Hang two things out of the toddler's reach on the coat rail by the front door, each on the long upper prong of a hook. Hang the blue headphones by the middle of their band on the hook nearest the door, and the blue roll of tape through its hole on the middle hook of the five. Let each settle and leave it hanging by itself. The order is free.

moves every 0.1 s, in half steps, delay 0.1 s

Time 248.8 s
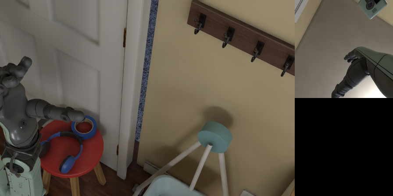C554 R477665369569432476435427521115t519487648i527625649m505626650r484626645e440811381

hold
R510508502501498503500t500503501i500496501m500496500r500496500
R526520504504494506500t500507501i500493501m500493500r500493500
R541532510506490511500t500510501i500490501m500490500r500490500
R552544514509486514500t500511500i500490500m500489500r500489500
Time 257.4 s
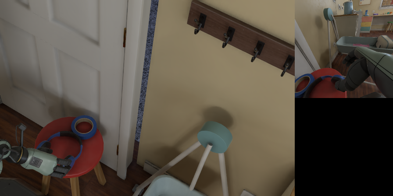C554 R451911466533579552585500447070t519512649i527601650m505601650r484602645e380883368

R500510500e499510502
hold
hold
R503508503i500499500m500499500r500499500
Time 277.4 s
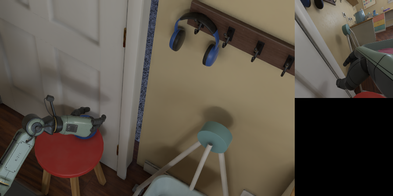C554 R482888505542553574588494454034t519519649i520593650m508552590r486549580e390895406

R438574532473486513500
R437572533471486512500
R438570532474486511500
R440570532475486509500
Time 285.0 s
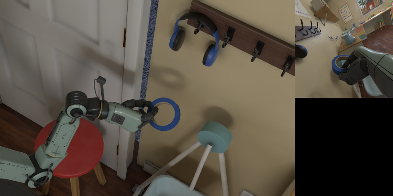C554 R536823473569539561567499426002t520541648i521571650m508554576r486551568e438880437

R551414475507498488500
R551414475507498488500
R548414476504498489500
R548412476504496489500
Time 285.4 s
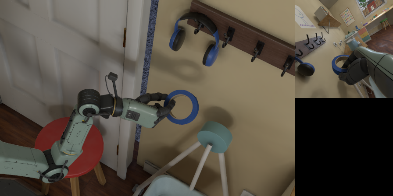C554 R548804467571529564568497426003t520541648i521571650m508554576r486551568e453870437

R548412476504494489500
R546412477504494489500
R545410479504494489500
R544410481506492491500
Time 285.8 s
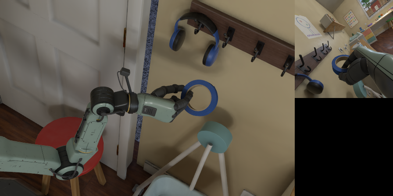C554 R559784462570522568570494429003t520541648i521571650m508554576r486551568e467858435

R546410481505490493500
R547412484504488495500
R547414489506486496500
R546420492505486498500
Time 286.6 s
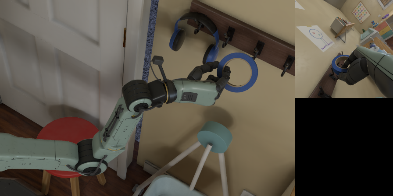C554 R578748458557513581582495443003t520541648i521571650m508554576r486551568e488826423

R504494501t501509498i502489497
hold
hold
R505500509
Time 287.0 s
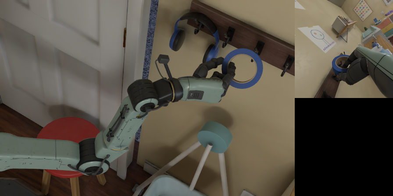C554 R580745458555512583584497445003t521541648i521571650m508554576r486551568e489823422

R512498520502502501500
R519496533502504501500
R524496544502504501500
R526500544504504500500
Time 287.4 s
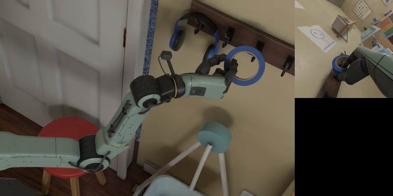C554 R582745462556511582583497444003t521540649i522571650m508554576r486551568e489821425

R524504542504504500500
R521512538
R518518535
R517524528503502499500
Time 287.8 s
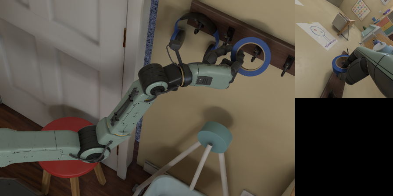C554 R588746471557510581582499442003t521540649i522571650m508554576r486551568e488820432

R514524525t499510497
R511528521505500498500
R510528519509500495500
R511530517509502495500
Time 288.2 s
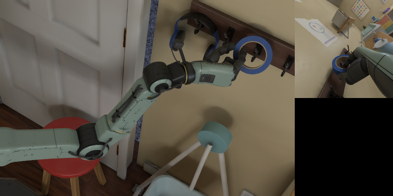C554 R591751477558507581581500442003t521540648i522571650m508554576r486551568e486823435

R508528518509502495500
R507526516509502495500
R508524514511502494500
R506520511511500494500
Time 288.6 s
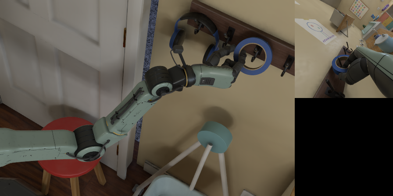C554 R593757481559500581581500441003t520541648i522571650m508554576r486551568e484829437

R505516510514500492500
R503514508514502492500
R503514508514502492500
R503514508514500492500
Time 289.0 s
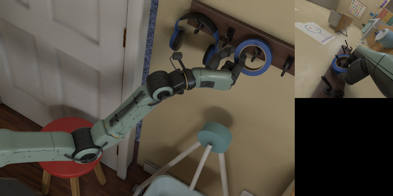C554 R595761483559489580580502440003t520541648i522571650m508554576r486551568e481834438

R505514509514500492500
R505512509514502492500
R503512508511502494500
R502508507509500495500
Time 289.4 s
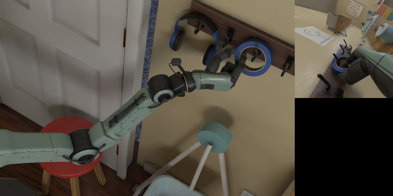C554 R596764485559478578580504440003t520541648i522571650m508554576r486551568e479838439

R500506504506500496500
hold
hold
hold
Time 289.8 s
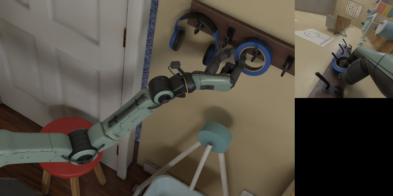C554 R596765486558472576580504440003t520541648i522571650m508554576r486551568e478840440

hold
R500500500t499507498i501492497
Rt500502499i501497499
Rt500499500i500501500
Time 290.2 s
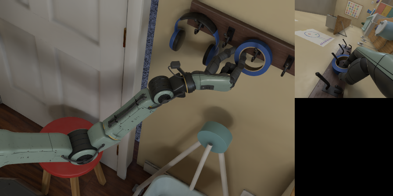C554 R596765486558472576580504440003t520540648i522571650m508554576r486551568e478840440

hold
Ri500501500
Rt500499500i500501500
Rt500497500i500503500
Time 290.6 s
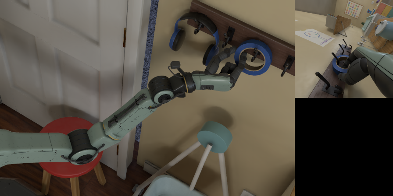C554 R596765486558472576580504440005t521539649i521573650m508554576r486551568e478840440

Rt500492500i499508500m500499503r500499503
Rt499490500i498510499m500497505r500498507
Rt499493500m500499509r500497508
Ri499504500m500500508r500498508
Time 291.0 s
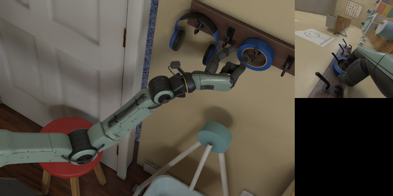C554 R596765486558472576580504440015t520532649i521580650m508553579r487550571e478840440

Rm500500505r500499505
Rm500499504r500500503
Ri500499500m500500503r500500502
hold
Rm500501502
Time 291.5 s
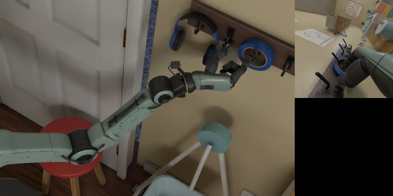C554 R596765486558472576580504440020t520529649i520584650m508551588r487548579e478840440

hold
Rt500498500i500501500
R496498494t500495500i500505500
R492496488t500492500i500508500
R488494480t500490500i500510500
R486494475t500489500i500511500
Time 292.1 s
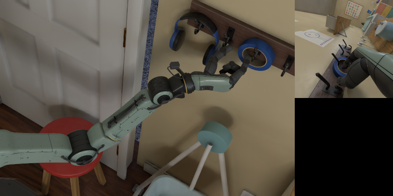C554 R596765485558472576580504440026t520525649i520588650m508552589r487548580e477841439

R484494470t500488500i500511500
R480492464t500488500i500511500
R474492456t500488500i499511500
R470490450t500488500i499511500
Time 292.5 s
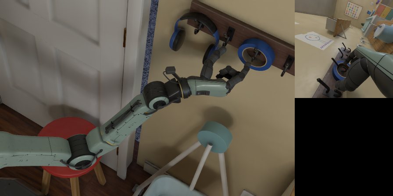C554 R592763478559472576580504440047t519511649i520602650m508552589r487548580e477843436

R467490446t500488500i500511500
R469494447t500489500i500511500
R474494456t500489499i500511498
R482496469t500491499i500509498
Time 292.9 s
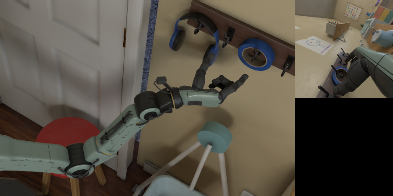C554 R585762467559472576580504440069t519496649i519616650m508552589r487548580e476848430

R491498486
R498498495
hold
hold
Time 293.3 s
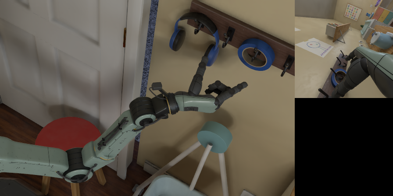C554 R582761463558473576580504440082t519487648i519625648m508552589r487548580e475849428

hold
hold
hold
hold
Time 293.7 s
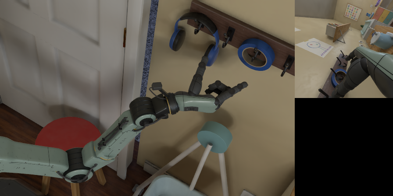C554 R582761463558472576580504440082t519487647i519625648m508552589r487548580e475849428

hold
hold
hold
hold
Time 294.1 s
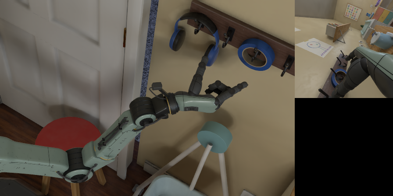C554 R582761463558472576580504440082t519487647i519625648m508552589r487548580e475849428

done
